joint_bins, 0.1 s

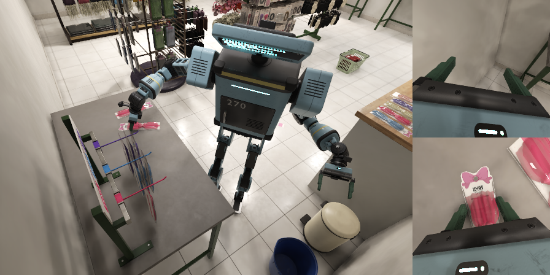R joints -42 46 42 108 44 -66 -125, 169 -662 15, 14 -30 -94, -90 -44 1, 68. L joints -26 6 49 128 -94 43 -66, 277 482 141, 96 -2 -28, -8 -98 -19, 110. Torso joints 489. Base. Camera 939 67 996, -64 -20 -74, -35 94 5

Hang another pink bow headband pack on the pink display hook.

125 128 134 133 130 124 129 155 128 128 128 128 128 128 128 255 128 128 128 128
